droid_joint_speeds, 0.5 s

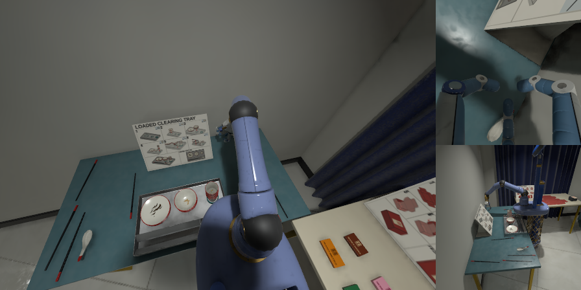R joints 5 59 -16 72 42 58 -40, 641 -48 877, 8 35 -93, 100 0 9, 32, tips 0 -24 132, 20 12 132, -21 12 133. Torso joints 584. Base. Camera 15 134 1602, 61 -14 -78, -23 -97 0

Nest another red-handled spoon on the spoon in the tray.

[0.00, 0.00, 0.00, -0.01, 0.00, 0.00, 0.00, 0.78, 0.000, 0.000, 0.000, 0.000, 0.000, 0.000, 0.000, 0.000, 0.000, 0.000, 0.017, -0.002, 0.000]
